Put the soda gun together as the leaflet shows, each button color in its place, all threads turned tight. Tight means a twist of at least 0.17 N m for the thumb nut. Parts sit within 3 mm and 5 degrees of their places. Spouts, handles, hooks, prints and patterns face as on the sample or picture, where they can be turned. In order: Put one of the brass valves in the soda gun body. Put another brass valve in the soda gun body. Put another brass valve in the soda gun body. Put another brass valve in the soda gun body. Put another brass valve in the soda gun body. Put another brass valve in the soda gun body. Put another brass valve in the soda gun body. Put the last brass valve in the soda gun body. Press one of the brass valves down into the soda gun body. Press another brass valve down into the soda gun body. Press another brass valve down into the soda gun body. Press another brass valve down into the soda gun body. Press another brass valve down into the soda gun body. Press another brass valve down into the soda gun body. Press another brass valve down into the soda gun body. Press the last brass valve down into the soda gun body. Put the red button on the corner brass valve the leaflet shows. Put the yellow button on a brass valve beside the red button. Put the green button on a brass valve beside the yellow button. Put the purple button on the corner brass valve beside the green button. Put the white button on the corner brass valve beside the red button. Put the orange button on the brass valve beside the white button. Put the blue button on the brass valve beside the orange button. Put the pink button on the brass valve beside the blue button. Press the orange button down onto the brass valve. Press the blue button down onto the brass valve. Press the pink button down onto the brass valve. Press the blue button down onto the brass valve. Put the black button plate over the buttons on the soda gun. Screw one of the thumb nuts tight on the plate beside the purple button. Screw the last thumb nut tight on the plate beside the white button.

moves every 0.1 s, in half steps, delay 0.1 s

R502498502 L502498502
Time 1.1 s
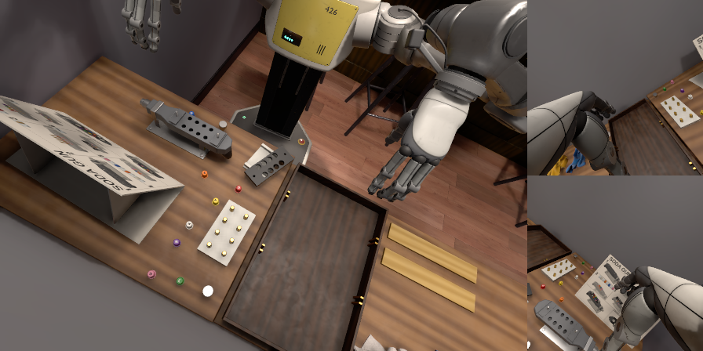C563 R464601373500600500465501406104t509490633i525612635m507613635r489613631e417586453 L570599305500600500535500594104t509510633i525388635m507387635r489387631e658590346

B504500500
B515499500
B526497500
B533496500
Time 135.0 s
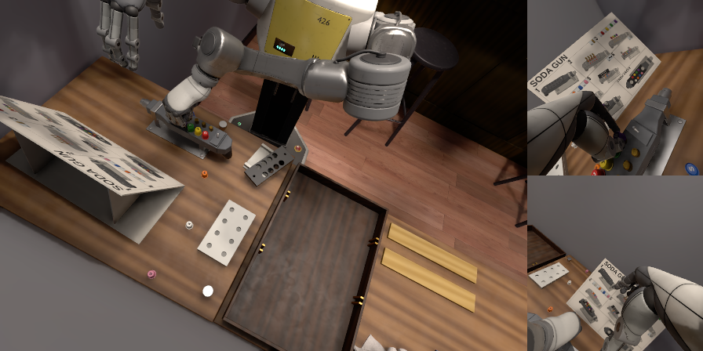C563 R458601360500600500465501406104t509490633i525612635m507613635r489613631e411586439 L469664363500600500577500563003t516463633i517437635m507452567r489454560e564584337

L506524503t504469487
L506528503t504470487
Lt504470487e494512499
Lt503469486
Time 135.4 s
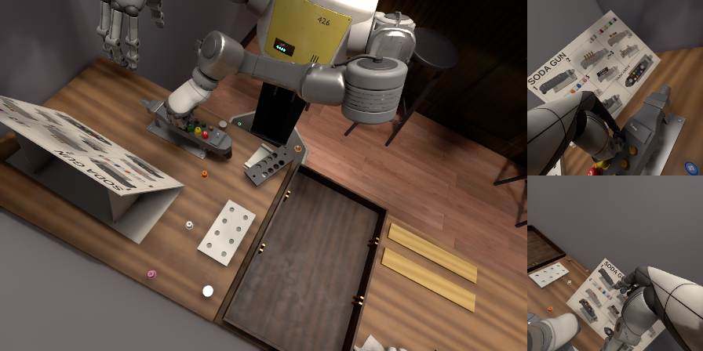C563 R458600360500600500465501406104t509490633i525612635m507613635r489613631e411586439 L469666363500600500577500563002t516463633i517437635m507452567r489454560e563586336

L504518502t503470487
Lt503470487
L504516502t502477491i504525490
L504506502t500492498i501509498
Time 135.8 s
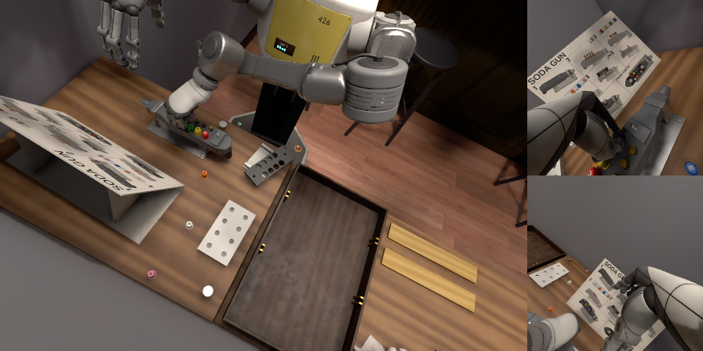C563 R458600360500600500465500406104t509490633i525612635m507613635r489613631e411586439 L469666363500600500577500563002t516463633i517436635m507452567r489454560e563586337

L502498504t500501500i499500500
L502498504i499500499
L504498502i500500499
L504496502t500500499i500499500
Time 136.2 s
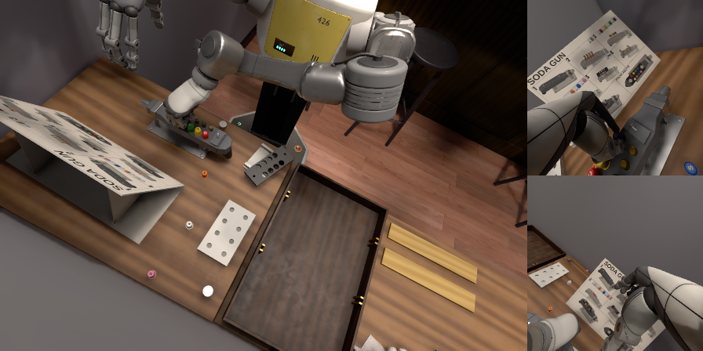C563 R457601360500600501465501406104t509490633i525612635m507613635r489613631e411586439 L469666363501600500577500563006t516465634i517434635m507452567r489454560e563586337

L504490502t500502500i500498500
L502472500500496502500t499507500i500494500m500501503r500501503
L505456492500492500500t498510501i499489500m500501504r500502506e507468509
L510454463500484500500i499492500m499501509r500503507e516468503
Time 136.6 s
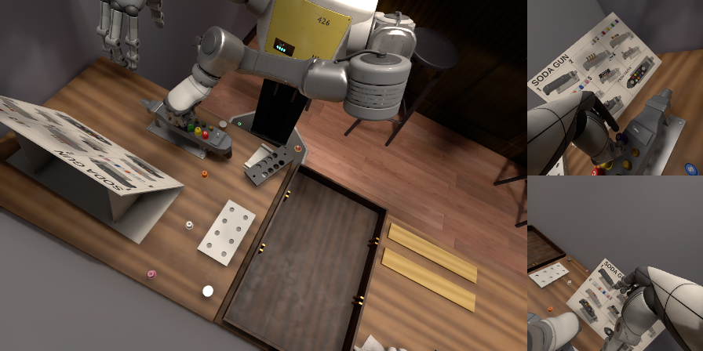C563 R458601360500600500465501406104t509490633i525612635m507613635r489613631e411586439 L469661362500600500576500565015t515471634i517427635m507453570r489455563e564582338

L513466427500474500500m499501508r500501506e523482494
L517494403500468500500m500500507r500500505e521504486
L518520395500466500500m500500502r500500503e516522483
L518532395500466500500m500499502r500500502e512530483
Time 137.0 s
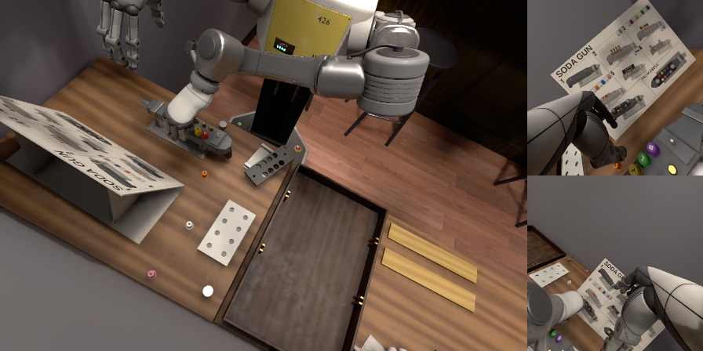C563 R458600360500600500465501406104t509490633i525612635m507613635r489613631e411586439 L472658347500600501562499578021t514475634i516423635m507453578r489456570e568580336

L518534395498466500500e507532485
L520534397498466500500e503534486
L520532397498466500500m500500501e501536488
L518534397498466502500e497538490
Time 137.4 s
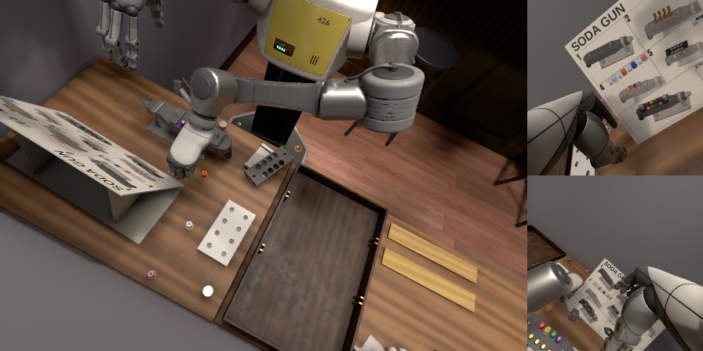C563 R457600360500600500465501406104t509490633i525612635m507613635r489613631e411586439 L475666324501600501541499591021t514476634i516423635m507453579r489456571e571586333

L518534397498466502500
L517538401498468500500
L517542409498470500500
L512546441498478500500
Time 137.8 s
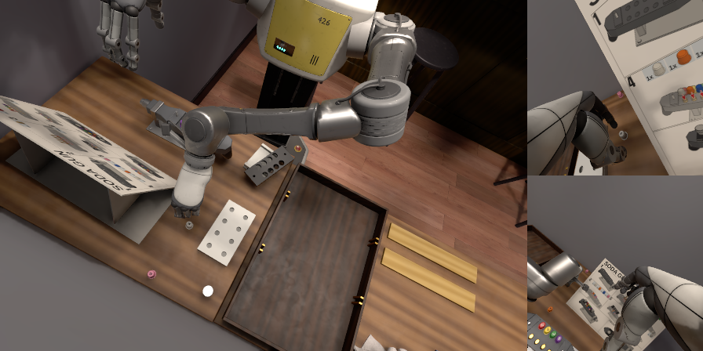C563 R458601360500600500465501406104t509490633i525612635m507613635r489613631e411586439 L479674302500600501518499598021t514476634i516423635m507453580r489456571e570594331

L507544472498488500500e484536502
L503526494e488522503
L502508500e494512501
L502498502498500502500e496504502
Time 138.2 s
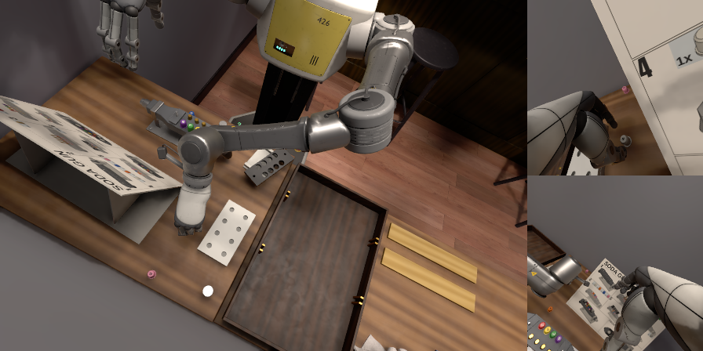C563 R457600360500600500465501406104t509490633i525612635m507613635r489613631e411586440 L480681296501600501510499600021t514476634i516423635m507453580r489456571e568601330

hold
hold
L502516498
L502532496
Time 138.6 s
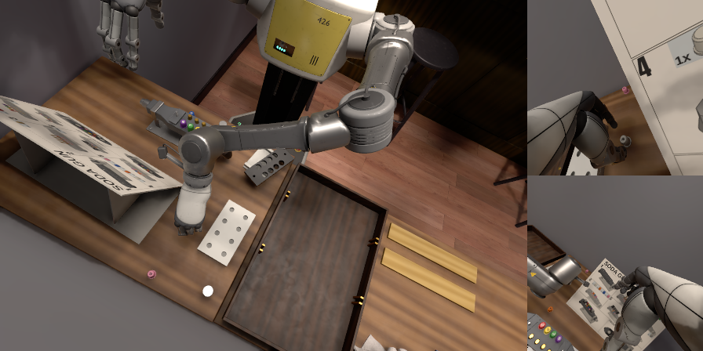C563 R458600360500600500465501406104t509490633i525612635m507613635r489613631e411586439 L479682296500600500510500600021t514476634i516423635m507453580r489456571e568601331

L504532496
L504522500
L502510502
L502502502
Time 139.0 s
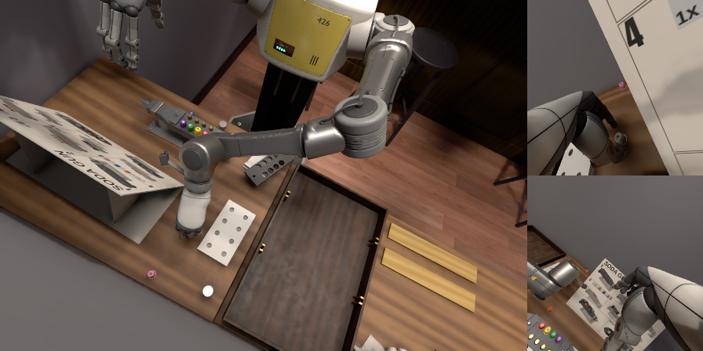C563 R458601360500600501465501406104t509490633i525612635m507613635r489613631e411586439 L480688295500600500510500600021t514476634i516423635m507453580r489456571e567605330

hold
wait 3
Lt501497500i500503500
Lt501495500i500505500
Li500505500
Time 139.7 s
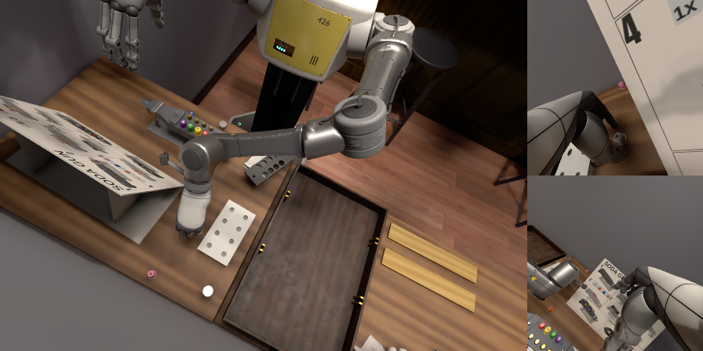C563 R458601360500600500465501406104t509490633i525612635m507613635r489613631e411586439 L479688295500600500510500600019t515474634i516424635m507453580r489456571e567606330

Lt501496500i500505500
Lt501496500i500505500
Li500505500
Lt500497500i500505500
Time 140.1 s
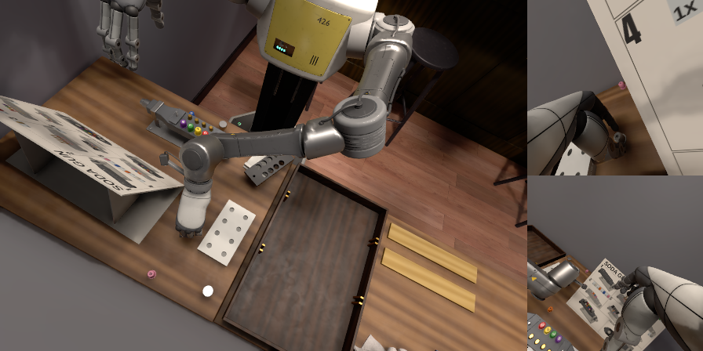C563 R458601360500600500465501406104t509490633i525612635m507613635r489613631e411586439 L479688295500600500510500600010t515469634i517430636m507453580r489456571e567606330

Lt500497500i500506500
Lt501496500i501506500
Lt501496500i501506500
Lt500494498i501507497
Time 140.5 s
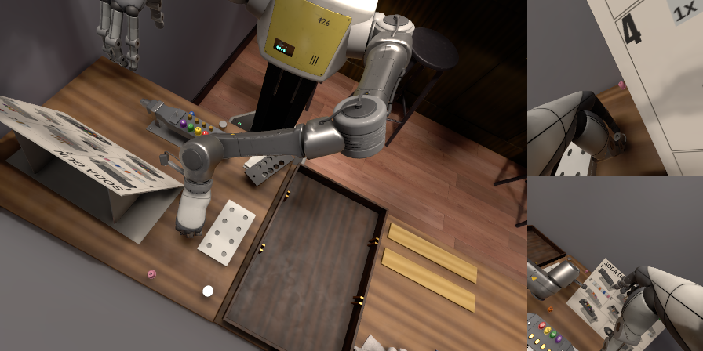C563 R458601360500600500465501406104t509490633i525612635m507613635r489613631e411586439 L479688295500600500510500600005t516466634i517436636m507453580r489456571e567606330

Lt502481493i503519492m500500497r500500497
Lt503469487i505529485
Lt504467486i506530485m500500496r500500497
Lt504468486i506531484m500500497r500500497
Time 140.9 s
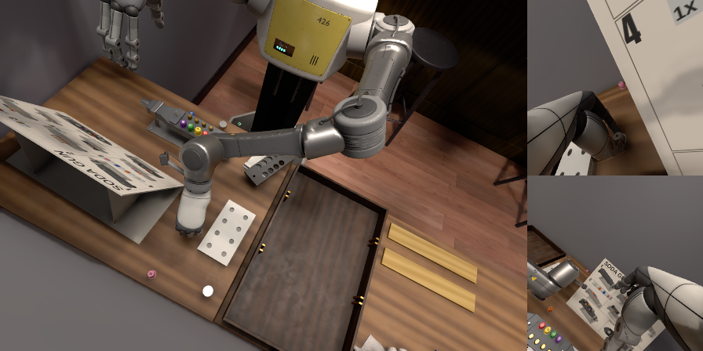C563 R458601360500600500465501406104t509490633i525612635m507613635r489613631e411586439 L479688295500600500510500600003t516464634i518438635m507453577r489456568e567606330

Lt503468486m500500497r500500497
L504486502t504468486m500500497r500500497
L504466504500504500500t504468486m500500497r500499497
L504444516500512500500t503468486m500500497r500499497e512460499
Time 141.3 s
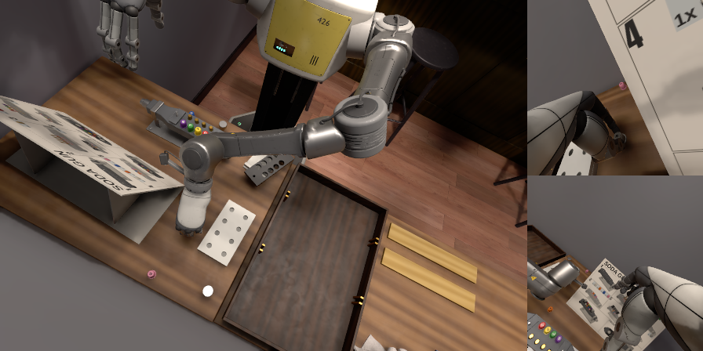C563 R457601360500600501465501406104t509490633i525612635m507613635r489613631e411586439 L480686295500600500510500599003t516464634i517438635m507453574r489456565e567605330

L507424537500524500500t504468486m500500497r500499497e526444496
L511416555500534500500t504468486m500500497e539436496
L514418566500536500500t504468486m500500497r500499498
L513422572502536500500t504468486m500499498
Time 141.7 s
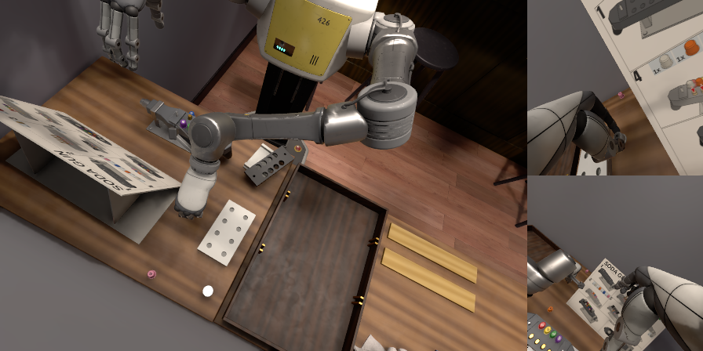C563 R458601360500600500465501406104t509490633i525612635m507613635r489613631e411586440 L481671304500600499529501596003t516464634i517438635m507452570r489455561e573594329

L513426578502538500500t504468486m500499498r500499499
L514434584502538500500t504468486e534450505
L515444592502538498500t504468486
L517460598502538498500t504468486
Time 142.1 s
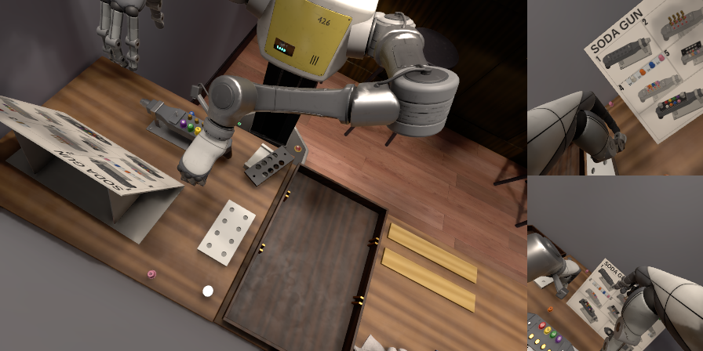C563 R458601360500600501465501406104t509490633i525612635m507613635r489613631e411586440 L483657320500600500553501585003t516464634i517438635m507451568r489454560e582582330

L517476602502538500500t504468486
L516488604502536500500t504468486e512486503
L518494606502536500500t504468486e506488505
L516500606500538500500t504468486e500494504
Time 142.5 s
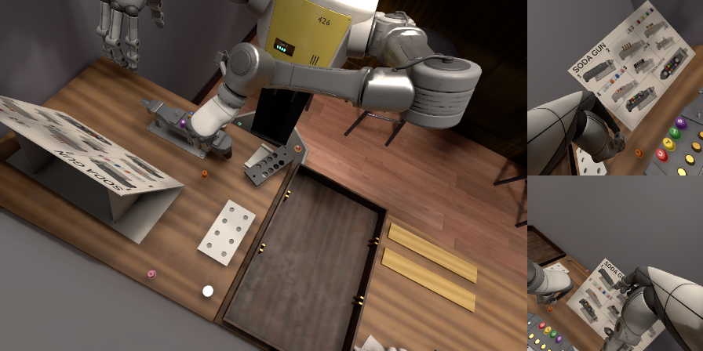C563 R458601360500600501465501406104t509490633i525612635m507613635r489613631e411586440 L486652342500600500574500567003t516464634i517438635m507451568r489454560e587576331

L516506606500538498500t504468486
L514516586502530498500t504468486
L509530553504518500500t504468486
L506530523502508500500t504468486
